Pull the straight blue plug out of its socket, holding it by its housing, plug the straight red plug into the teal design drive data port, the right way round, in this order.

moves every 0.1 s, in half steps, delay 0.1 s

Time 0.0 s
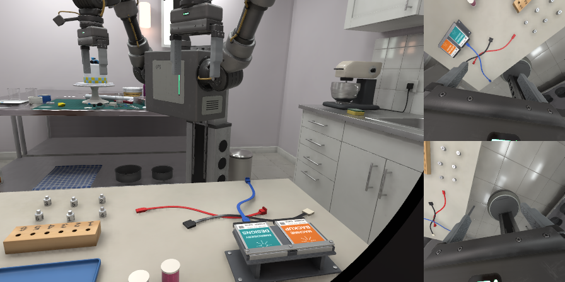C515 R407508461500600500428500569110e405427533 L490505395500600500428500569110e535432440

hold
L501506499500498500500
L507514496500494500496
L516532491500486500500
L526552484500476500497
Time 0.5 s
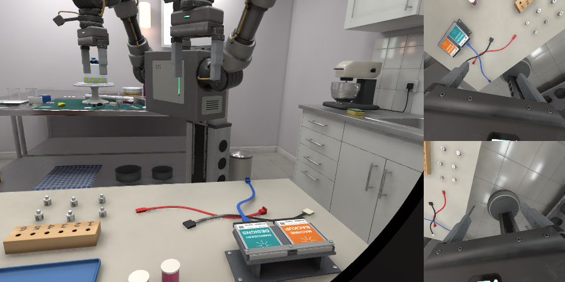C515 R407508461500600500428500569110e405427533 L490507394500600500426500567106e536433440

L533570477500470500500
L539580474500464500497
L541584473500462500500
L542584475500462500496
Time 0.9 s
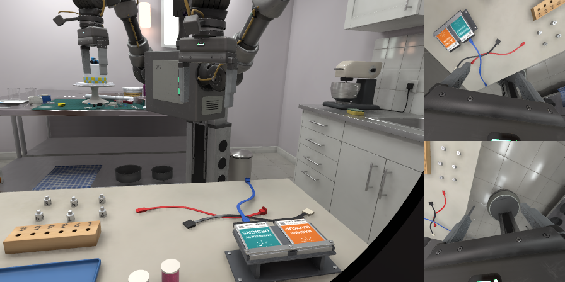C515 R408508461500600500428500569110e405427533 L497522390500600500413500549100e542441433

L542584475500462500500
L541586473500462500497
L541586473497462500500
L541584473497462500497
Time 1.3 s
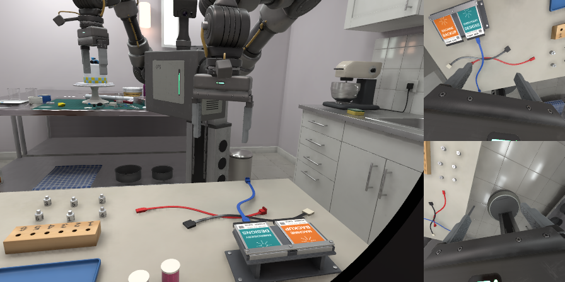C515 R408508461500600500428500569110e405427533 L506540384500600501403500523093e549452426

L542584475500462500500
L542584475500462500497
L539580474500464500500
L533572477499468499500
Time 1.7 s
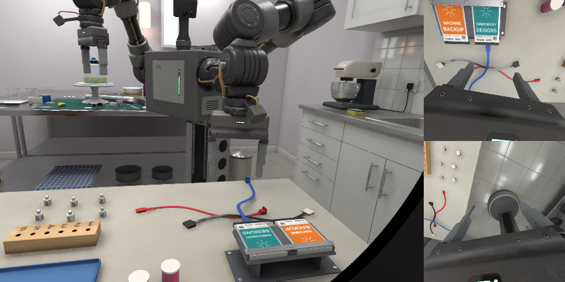C515 R408508461500600500428500569110e405427533 L514557379500600501400500496087e554465421

L527556483499474499500
L519536488497482500500
L512520495499490501500
hold
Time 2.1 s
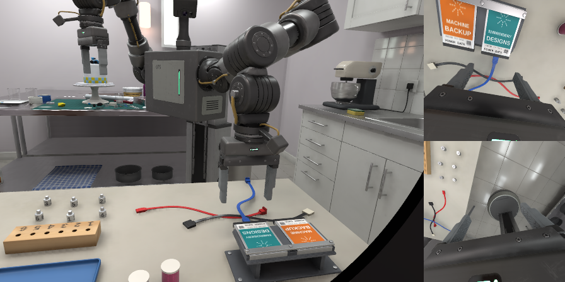C515 R407508461500600500428500569110e405427533 L520568375500600500402500480087e556473418

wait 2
R499500501
hold
L497498500
hold
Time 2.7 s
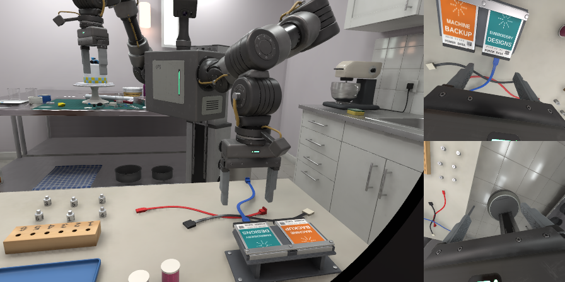C515 R407508461500600500428500569110e405427533 L520568375500600500402500479087e557474418

hold
hold
L500510500500500500478
L500522500500500500460
L501538499500500500460
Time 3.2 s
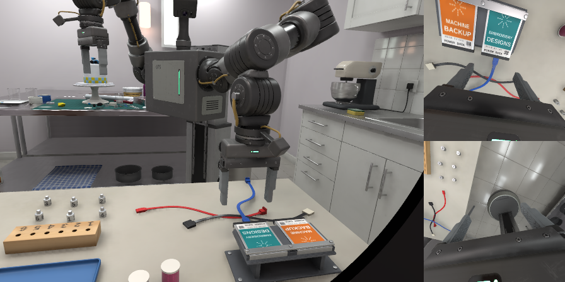C515 R407508461500600500428500569110e405427533 L520569375500600500402500479087e556474418

L500546497500502500460
L500540497500502500469
L500528497
hold
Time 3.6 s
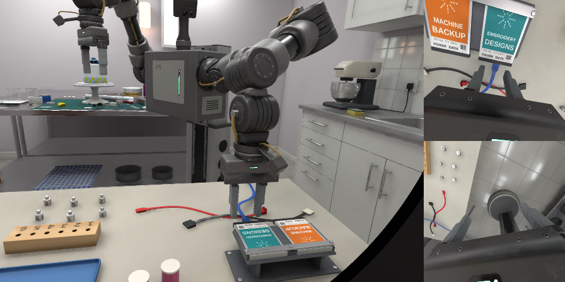C515 R407508461500600500428500569110e405427533 L520577375500600500402500480035e555478416

L500504500
hold
L500500500500500500472
hold
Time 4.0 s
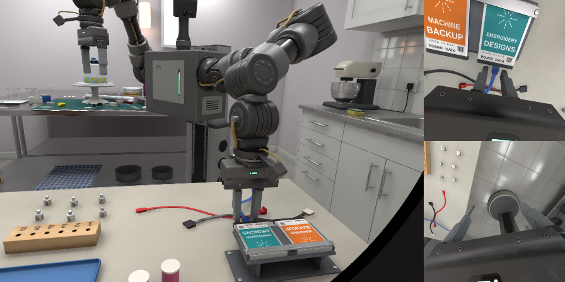C515 R407508461500600500428500569110e405427533 L520579374500600500402500480028e555479415

hold
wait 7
L501498504
L501498510
L498498515
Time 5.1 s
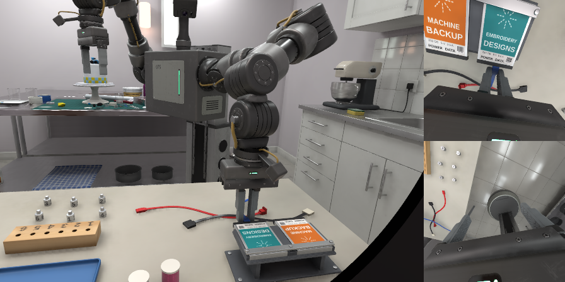C515 R407508461500600500428500569110e405427533 L520579374500600500402500480013e555479416

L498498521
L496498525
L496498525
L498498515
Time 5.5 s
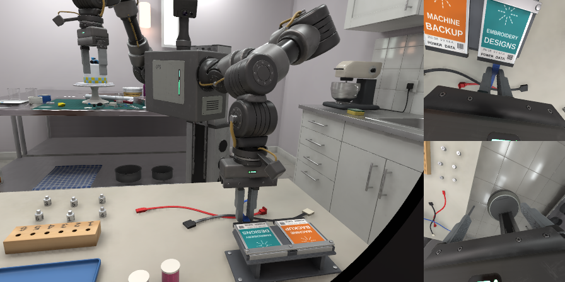C515 R408509460500600500428500569110e405427533 L519579376500600500402500480013e557479416

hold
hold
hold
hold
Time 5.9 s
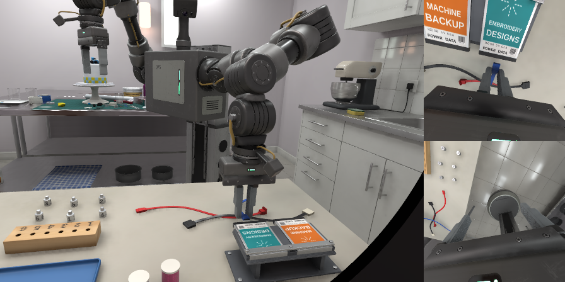C515 R408508461500600500428500569110e405427533 L519579378500600500402500480014e557479417

hold
hold
hold
L497500500
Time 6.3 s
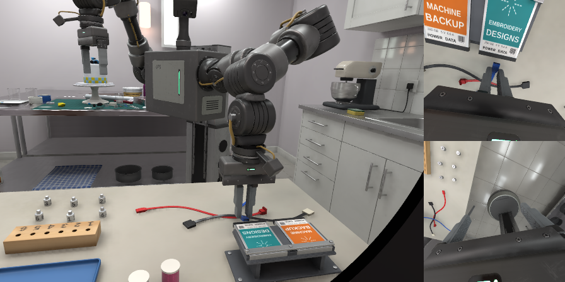C515 R407508461500600500428500569110e405427533 L519579378500600500402500480013e557479417

hold
hold
hold
hold
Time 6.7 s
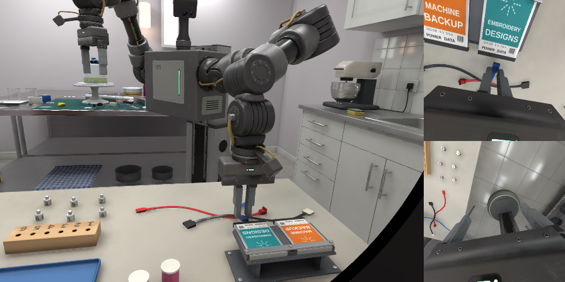C515 R407508461500600500428500569110e405427533 L519579378500600500402500480013e557479417

L491496503500504500500
L479494506500510500500
L459486511500518500500
L441482516500526500500
L430480524500532500500
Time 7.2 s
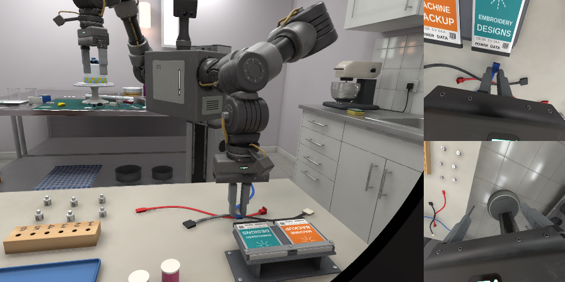C515 R408508461500600500428500569110e405427533 L515577379500600500401500487013e554477416

L421484533500536500500
L419488540500538500500
L416496545501538501500
L419500551501538501500
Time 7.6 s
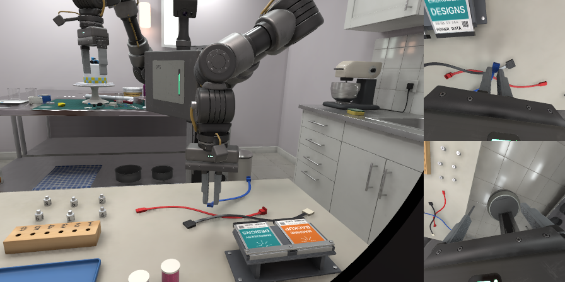C515 R407508461500600500428500569110e405427533 L499574385501600500401501511013e543471413

L419504554501540501500
L422506557500540500500
L424512560500538500500
L426520564501538501500
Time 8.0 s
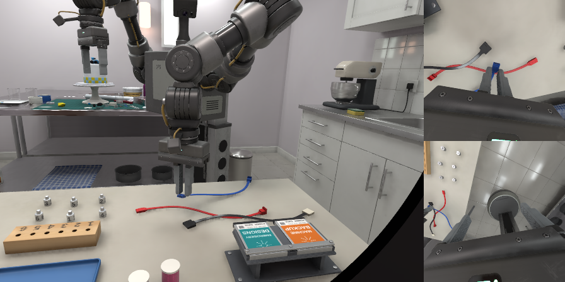C515 R407508461500600500428500569110e405427533 L483575396501600500408501538013e529467410

L428526567501538501500
L433532568501536501500
L435538566500534503500
L450542549500526503500e435534489
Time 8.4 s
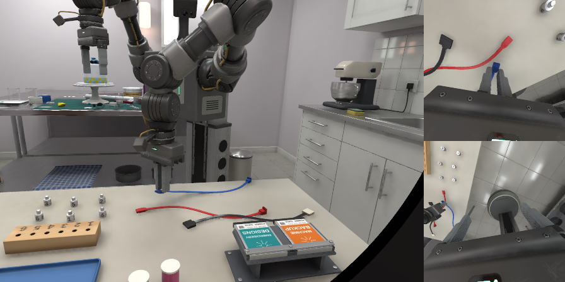C515 R407508461500600500428500569110e405427533 L468580409501600500421500561013e512467408

L465544527500516500500e458546484
L484536509e479540487
L496524501
L499514501
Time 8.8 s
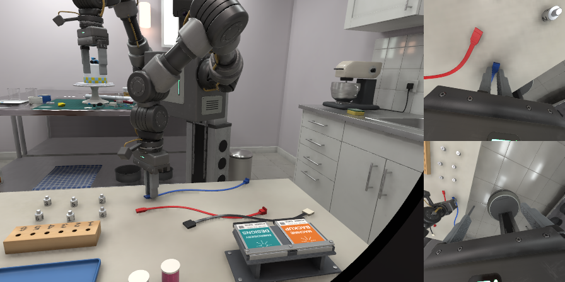C515 R407508461500600500428500569110e405427533 L460588416501600500430500571013e502474406

hold
hold
L501512501
hold
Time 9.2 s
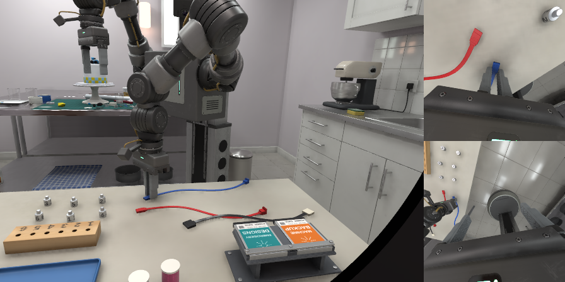C515 R408508461500600500428500569110e405427532 L460589416500600499429501571013e501474406

L501508501
L500502503
L500498503503500500521
hold
L500498500500500500500
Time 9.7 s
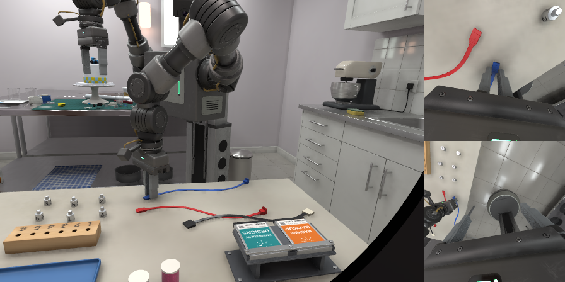C515 R407509461500600500428500569110e405427533 L460589416500600500430500571022e501474406

hold
L500494500
L500484503
L499470499500506500506
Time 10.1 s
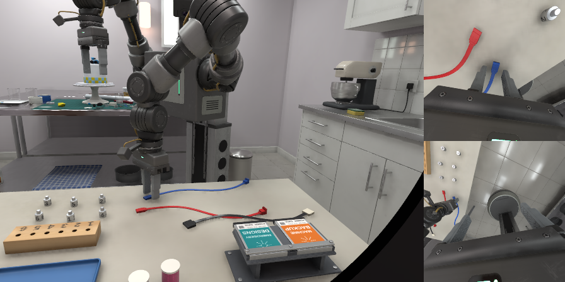C515 R407508461500600500428500569110e405427533 L460588416500600500430500571034e501474406

L499456490500514500500
L500456473500522500500
L502470452500530500500
L502490438500532500500
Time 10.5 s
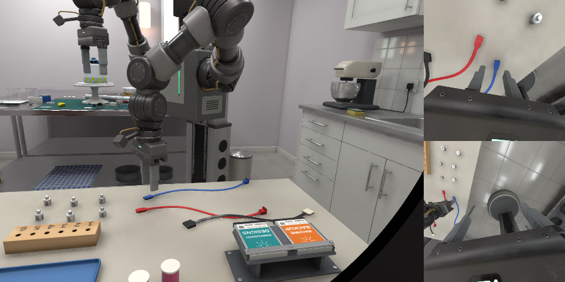C515 R407508461500600500428500569110e405427533 L460580413500600500438500579040e505468408

L502504435500530500500
L500512445500522500500
L503514462500512500500
L501512480
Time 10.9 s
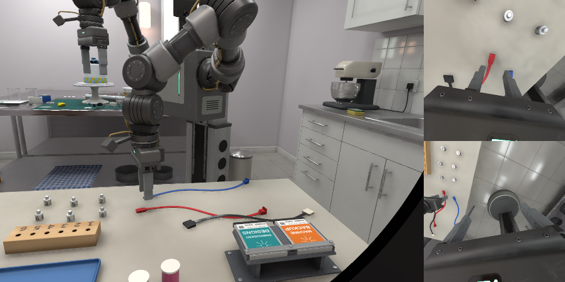C515 R407508461500600500428500569110e405427533 L460581401500600501454499589040e507469407

hold
hold
hold
L500500500
hold
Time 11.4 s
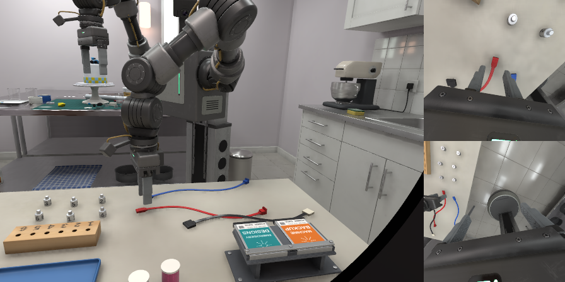C515 R407508461500600500428500569110e405427533 L460582399500600500455500589040e506470407

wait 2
L500508500500500500497
L500516500500502500490
L501528499
L500532497
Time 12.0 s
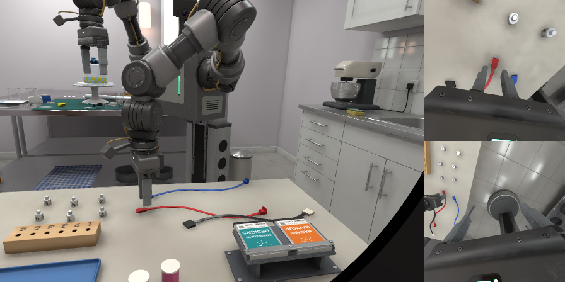C515 R407508461500600500428500569110e405427533 L460584399500600500455500590030e506471407

L501530499
L500520500
hold
L500502500500500500497
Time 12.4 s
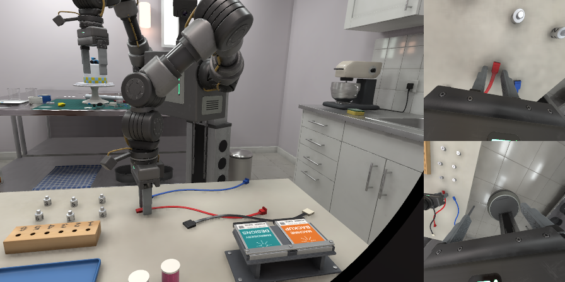C515 R407508461500600500428500569110e405427533 L460589399500600500455500590030e504475405

hold
L500500500500500500470
hold
hold
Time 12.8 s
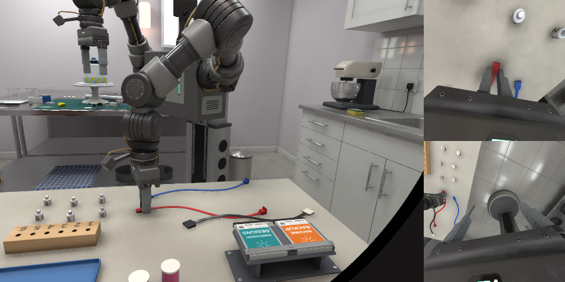C515 R407508461500600500428500569110e405427533 L460589399500600500455500590014e504475405

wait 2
L500498503500496500500
L501496507500490500500
L501494513500482500500
L501490518500474500500
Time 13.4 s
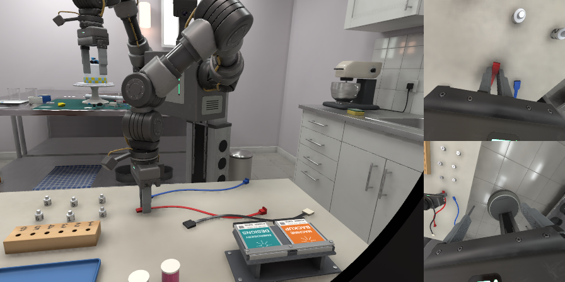C515 R407508461500600500428500569110e405427533 L460589399500600500453500588013e504475405

L504482521500466500500
L508470520500462500500
L519442515500464500500
L531416507500468500500
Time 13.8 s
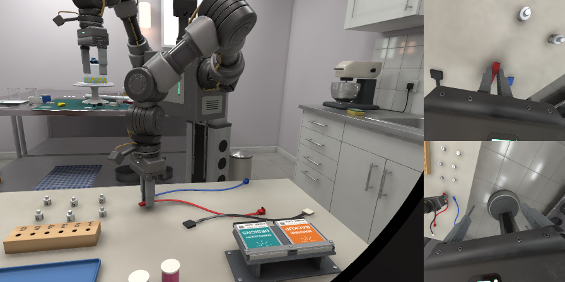C515 R407508461500600500428500569110e405427533 L461586403500600500434500576013e507473406

L540400501501474499500
L542394499501476499500
L542394499501476499500e572452534
L541394497501474499500
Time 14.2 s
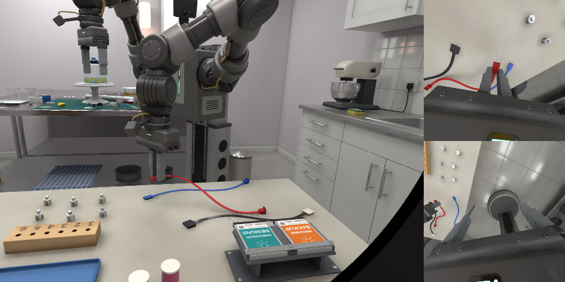C515 R407508461500600500428500569110e405427533 L468567404499600500421499561013e520462411

L541394497501476499500
L544396494500476497500
L554404488500472497500
L564414478501466499500
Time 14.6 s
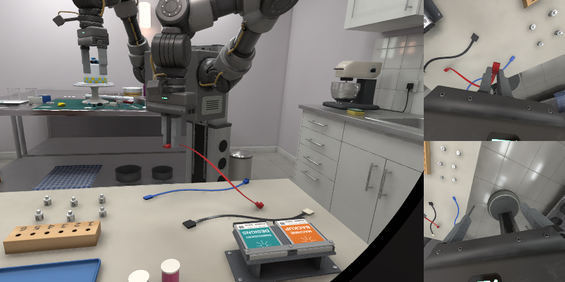C515 R407508461500600500428500569110e405427533 L477545403499600500411499546013e534453419

L576438467500464500500e557480540
L585462456499462499500e545478540
L589484449500460497500e537486531
L588500445500460497500e539508515
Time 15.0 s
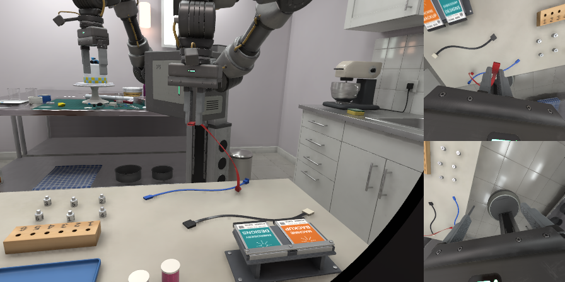C515 R408508461500600500428500569110e405427533 L492532397499600500403499523013e546449427

L582528448499464499500e543538493
L575556452499468499500
L558582462500476500500
L541596470500482500500
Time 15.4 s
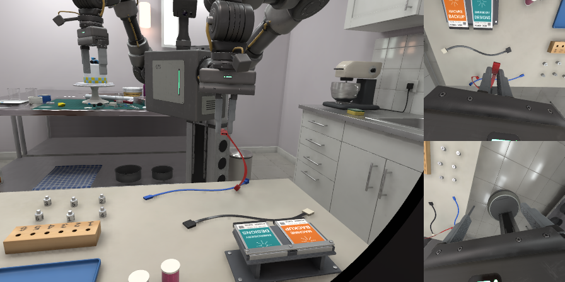C515 R407508461500600500428500569110e405427533 L508536387499600500400499497013e554455428

L526602478499488499500
L522602482499490499500
L520604484499492499500
L520602484500492500500
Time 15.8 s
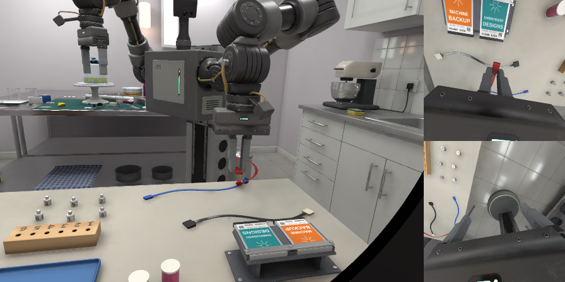C515 R407508461500600500428500569110e405427533 L515556382500600501401500486013e558467422

L516588485500492500500
L510568485499494501500
L505544487497496500500
L503530492
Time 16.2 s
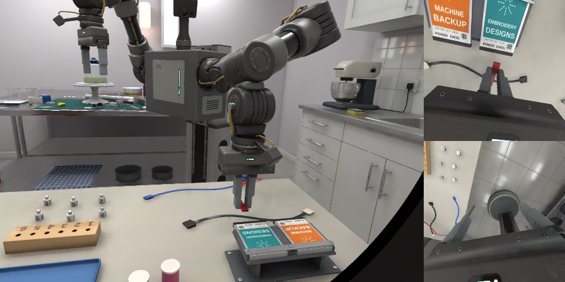C515 R408508461500600500428500569110e405427533 L519575379500600501402500481013e558477417

L502514496
hold
hold
L500498500500498500500
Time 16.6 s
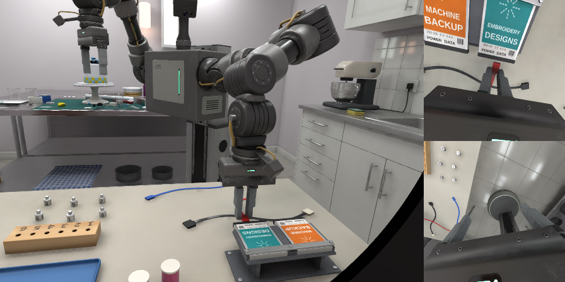C515 R407508461500600500428500569110e405427533 L519579377500600500402500480013e557479416

hold
L499500501500500500500
L499500501
hold
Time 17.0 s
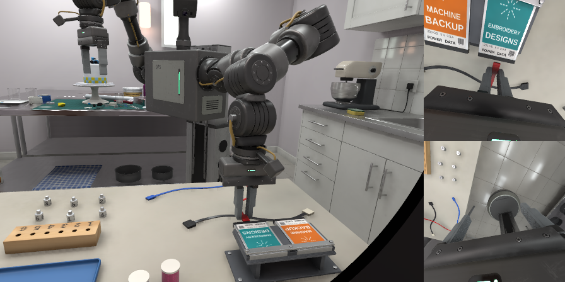C515 R407508461500600500428500569110e405427533 L519579377500600500402500479013e557479416

hold
L502498496
L503498489
L503498486
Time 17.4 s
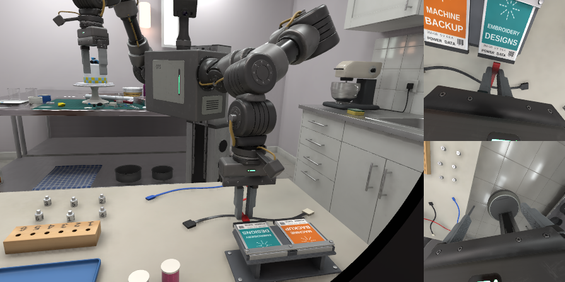C515 R407508461500600500428500569110e405427533 L519579377500600500402500480013e557479416

L502500487
L502500487497500500500
L503500483
L504500480
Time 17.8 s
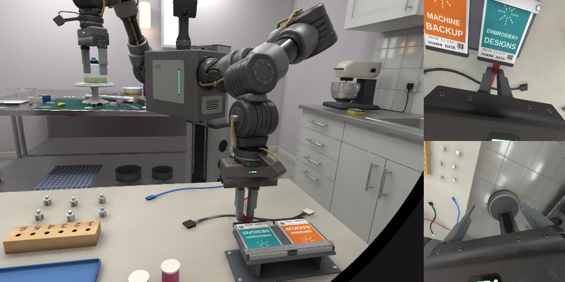C515 R407508461500600500428500569110e405427533 L520579375499600501402500480013e555479416

L505500479
L504500480
hold
L503500483493498498500
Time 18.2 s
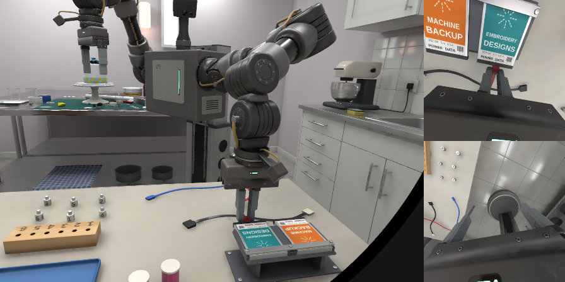C515 R407508461500600500428500569110e405427533 L520579374499600502402500480013e555479415

hold
hold
hold
L502500490496500498500
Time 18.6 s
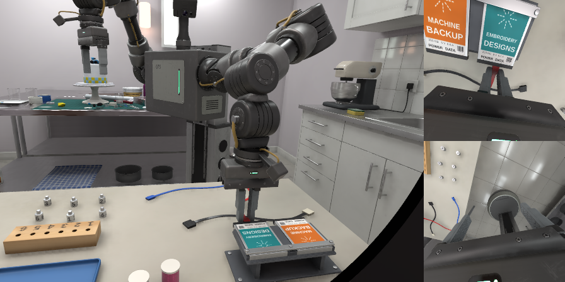C515 R407508461500600500428500569110e405427533 L520579374499600501402500480013e555479415

L502500496497500500500
L500498500
L500498506500500500500
L498498507
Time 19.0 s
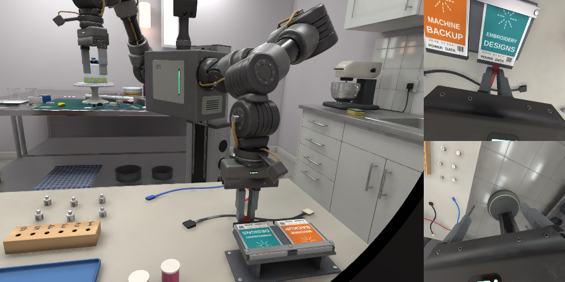C515 R407508461500600500428500569110e405427532 L520579374499600500402499480013e555479416

hold
hold
L500498503
L500498500500500500523
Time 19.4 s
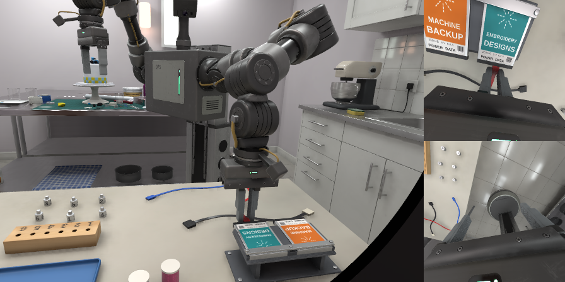C515 R407509461500600500428500569110e405427533 L520579374500600500402500479013e556479416

hold
hold
hold
hold
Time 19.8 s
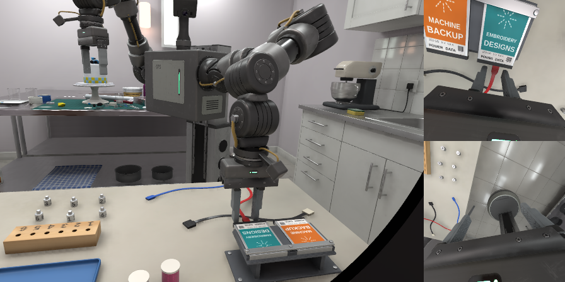C515 R407508461500600500428500569110e405427533 L520578374500600500402499479036e555479416

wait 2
L499490501
L500480503500500500505
L498460507
L495442515500500500525
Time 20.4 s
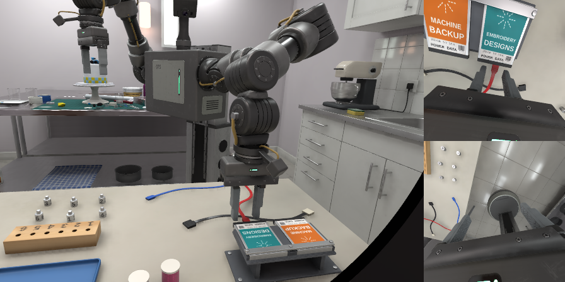C515 R407508461500600500428500569110e405427533 L520577374500600500402500479036e556478416

L492426529
L492420541501500499521
L493424542
L493436537500500500506e509460527
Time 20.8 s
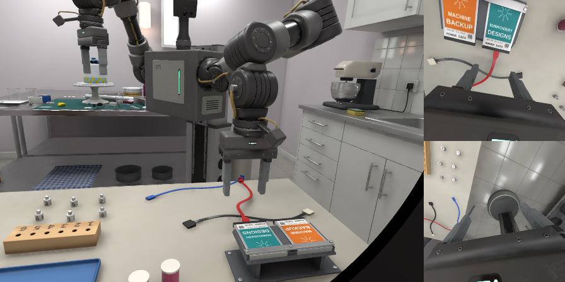C515 R407508461500600500428500569110e405427532 L518563380500600500402499480075e560472421

L495456527e504466521
L498472515
L498488507
hold
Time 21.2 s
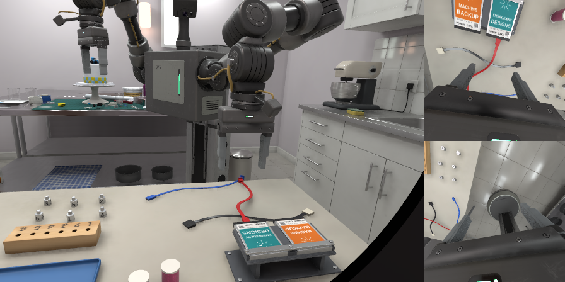C515 R407508461500600500428500569110e405427533 L517553385499600499402499479081e562466425

hold
hold
hold
hold
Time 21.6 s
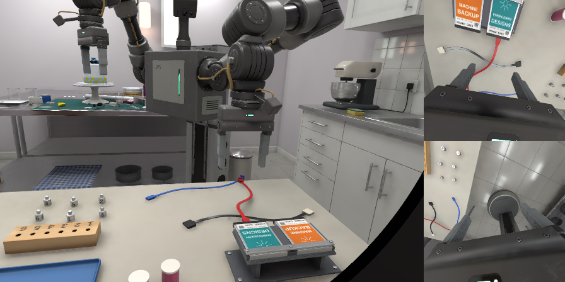C515 R407508461500600500428500569110e405427533 L517553385500600500402499479081e561466425

hold
hold
hold
hold
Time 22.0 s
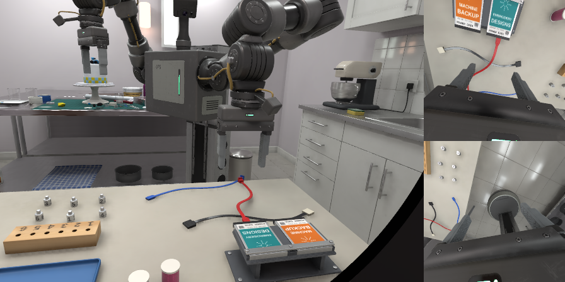C515 R407508461500600500428500569110e405427533 L517553385499600500402499479081e561466425

hold
hold
hold
hold
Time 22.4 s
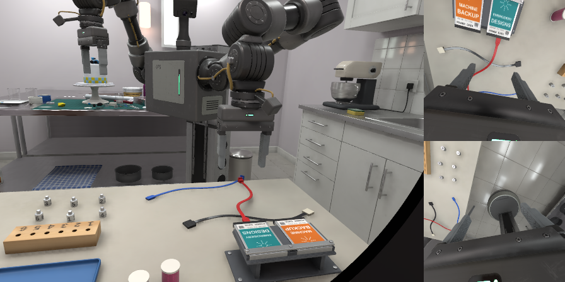C515 R407508461500600500428500569110e405427533 L517553385499600500402499480081e561466425

done
